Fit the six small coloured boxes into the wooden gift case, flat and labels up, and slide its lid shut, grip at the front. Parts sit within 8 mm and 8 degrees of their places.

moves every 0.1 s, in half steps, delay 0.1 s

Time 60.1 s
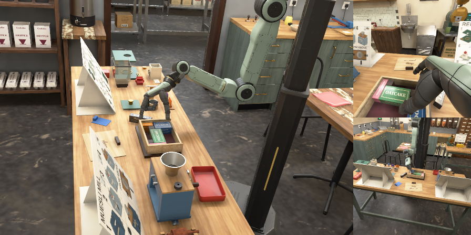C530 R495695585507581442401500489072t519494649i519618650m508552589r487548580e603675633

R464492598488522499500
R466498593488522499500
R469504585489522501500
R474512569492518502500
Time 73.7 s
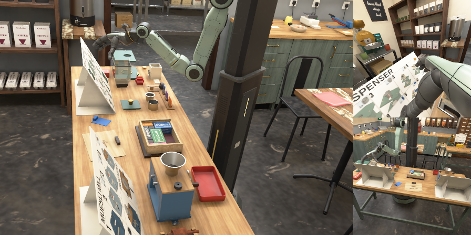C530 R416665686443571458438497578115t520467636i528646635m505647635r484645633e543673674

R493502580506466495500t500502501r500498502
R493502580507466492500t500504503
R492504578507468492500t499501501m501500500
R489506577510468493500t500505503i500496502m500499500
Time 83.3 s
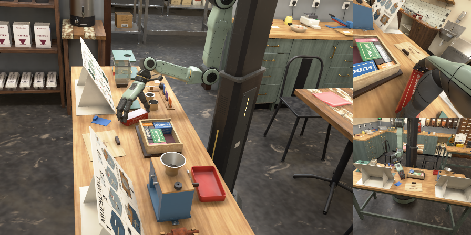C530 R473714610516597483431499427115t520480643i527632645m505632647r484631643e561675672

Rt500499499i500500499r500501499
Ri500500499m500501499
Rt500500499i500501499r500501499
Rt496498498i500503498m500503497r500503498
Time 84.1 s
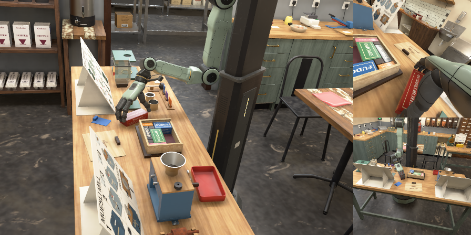C530 R473714610516597483431499427115t522472639i527638641m505638642r484639638e561675672

Rt500502501
Rt500501500
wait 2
R500476500
R499452503
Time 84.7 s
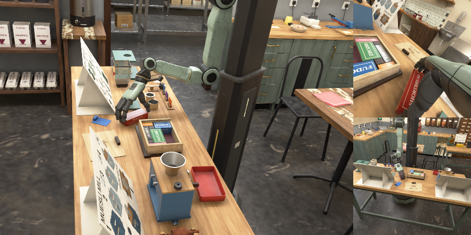C530 R473714610516597483431499427115t520474639i527639641m505639642r484639637e561675672

R497450504
R496460504
R496478502
hold
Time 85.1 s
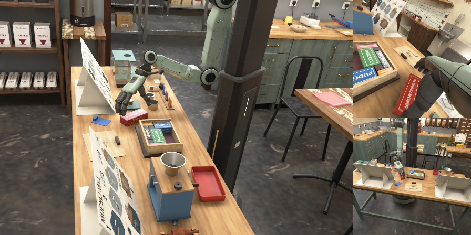C530 R472704611516597483431498427115t520474639i527639641m505639642r484639637e559675671

R500500500
hold
hold
Rt500501502i499498502m500491502r500498501
Rt500504504i496494505m500464500r499478503
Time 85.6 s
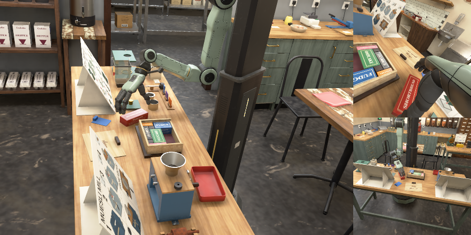C530 R472704611516597483431499427115t520474639i527639641m505639642r484639637e558675671

Rt502509506i494488507m501426476r501429489
Rt501512506i494488506m502426452r502415457
Rt500511505m503454455r503438445
Ri498496501m502485470r502476454
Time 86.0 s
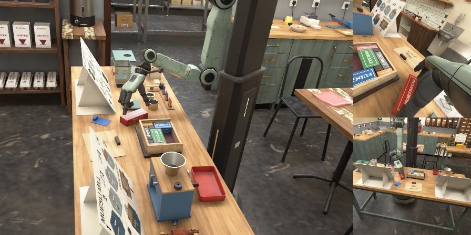C530 R472704611516597483431499427091t521484646i521628648m507560609r485559614e558675671

Rt499502501
Rm500498494r501499492
hold
R500498500499504498500t500503501i500491502
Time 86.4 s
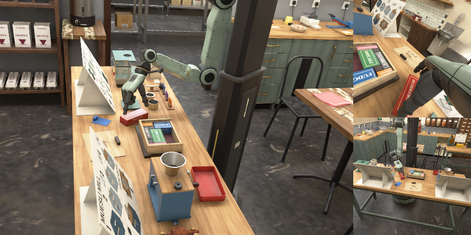C530 R472704611516597483431499427082t519487648i520625648m508553590r487548581e558675671

R501496502495510494500t500507501i500487502r500500499
R501496502491518491500t500510501i500486501
R500494504488526490500t500511500i500488500
R500492504486532489500t500510500i500490500
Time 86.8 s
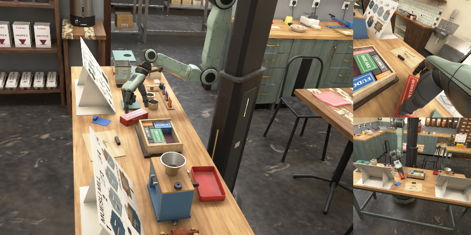C530 R472703611519595477424499435066t520496649i520610650m508552590r487548580e559675671

R500492504484534490500t500511500i500495500
R503492505487534491500t500511500i500495500
R503492505487534493500t500503500i500496500
R503492505486534494500t500499500i500499500
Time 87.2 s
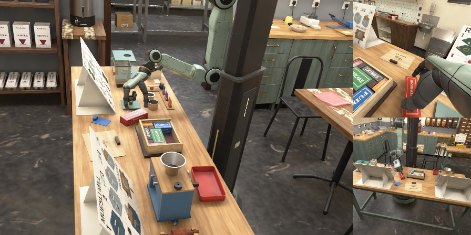C530 R472701611518591461410499457049t520509649i520602650m508552590r487548580e566675673

R504490504487536496500t499500500i500499500
R504492504489536496500t500501500i500498500
R504492504490536498500t500509500i500490500m500500498r500500498
R505492506491536500500t500501500i499500500m500501500r499500500
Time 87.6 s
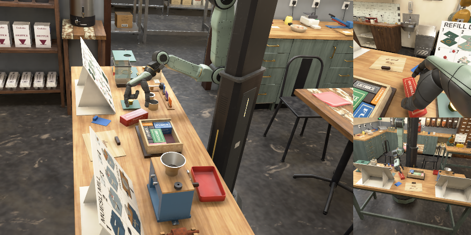C530 R472698612509586449402500483048t519509649i520600650m508552590r487548580e574674676

R506492508493536499500t500502500r500500501
R508492507493538499500i500505500m500500501r500500501
R509494509494538501500
R509494509496538502500
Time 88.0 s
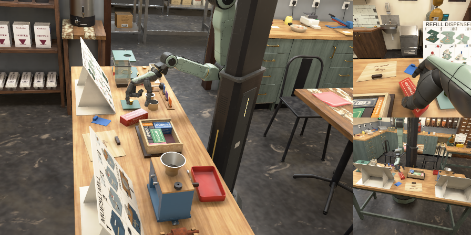C530 R473696613494582444401500511045t520512649i519600650m508553590r487548580e582672681

R510496511498538501500
R510496511497538499500
R509498509497538499500
R509500509500538500500
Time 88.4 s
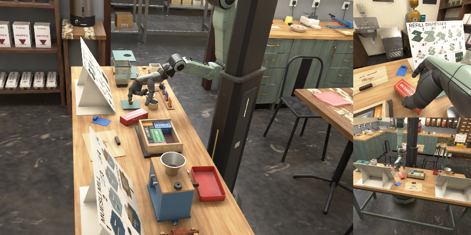C530 R475695616477581446408500539045t520512649i520600650m508552590r487548580e584671688

R508502507502538499500
R506504504502534499500
R505508502504530498500
R503512501503524496500
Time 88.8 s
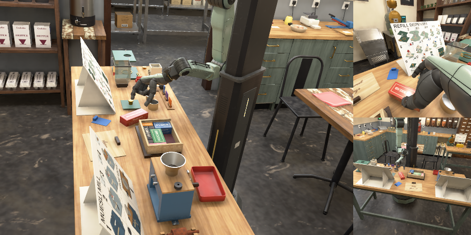C530 R476695618465581453420500560045t520512649i520600650m508552590r487548580e579672691

R500520500501514497500
R500522500
hold
hold
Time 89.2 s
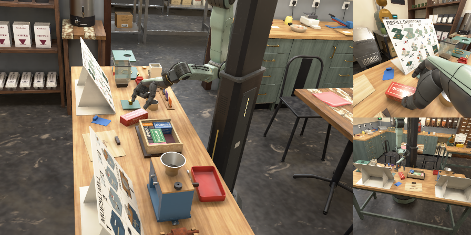C530 R476699618460582458428500569045t520512649i520600650m508552590r487548580e575672689

hold
hold
R492516493
R486532485
R482538482
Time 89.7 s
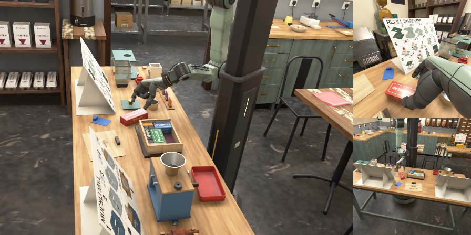C530 R475700618460582458427500569045t520512649i520600650m508552590r487548580e575673689

R482538482
R487532487
R494526492t500502500i500498500
R498524496t500505500i500495500
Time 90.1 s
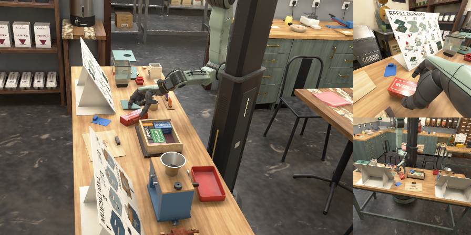C530 R472709614460582458427500569045t520512649i520600650m508552590r487548580e573673686

R500522500
R500514500t500505500i500495500
Rt500504500i500495500
Rt500504500i500495500
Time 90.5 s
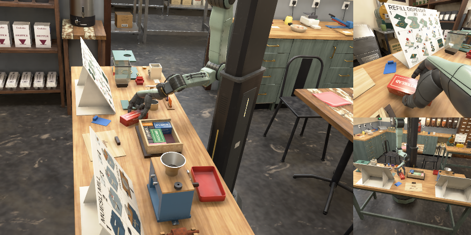C530 R471713613460582458427500569038t520517649i520595650m508552590r487548580e573673686

Rt500504500i500495500
Rt500504500i500499500
Rt500504500
Rt500504499i500494499
Rt501511498i501486498m500500497r500500497
R500496500t501519496i502479496m500500496r500500496
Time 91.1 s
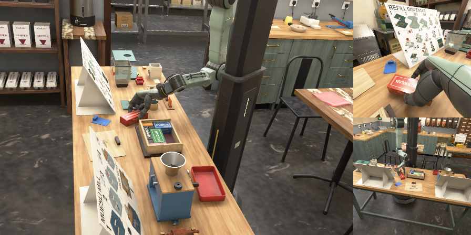C530 R471713613460582458427500569031t519521649i520591650m508552589r487548580e573673686

R500478500t502520496i503479496
R500454500t502521496i503479496m500500496r500500496
R504438496500494500500m500500496
R509434491498488501500r500500497
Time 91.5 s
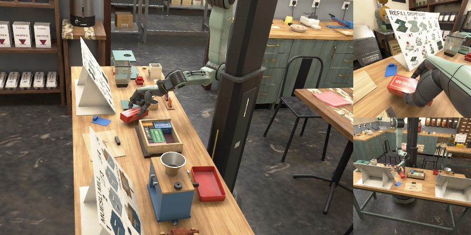C530 R472706613461582458427500568029t519522648i520589650m508552584r487548575e572673685

R512446487496486502500m500500496r500501497
R515466486497484504500
R517476485497484504500m500500496r500501497
R521480480498484501500
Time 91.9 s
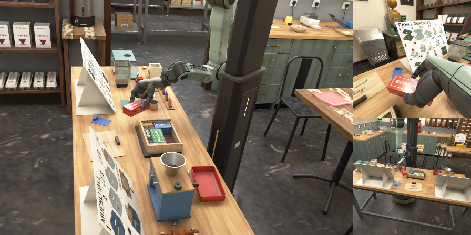C530 R474697610464581453421500561030t519522648i520589650m508552580r487549571e573673687

R531478469496478502500m500501497r500501497
R543476456496472502500
R551476450496466502500
R555478444496464500500m500501499r500502499
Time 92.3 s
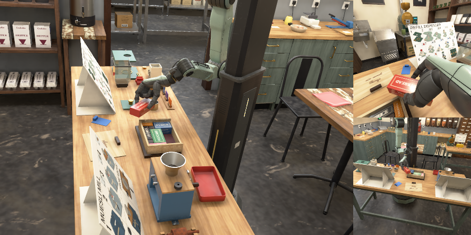C530 R483691602472579446410500545030t519522648i520589650m508553576r487550568e574672690

R556482443497464499500
R557482440498462501500
R559486439500462500500
R558488437499464498500
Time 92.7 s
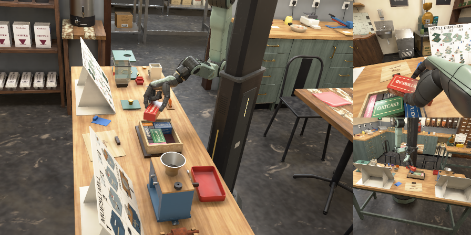C530 R496688589488579440402499519030t519522648i520589650m508554576r486552567e573672693

R555492439501464497500
R553498444504464498500
R544504453504470500500
R533506463502476499500
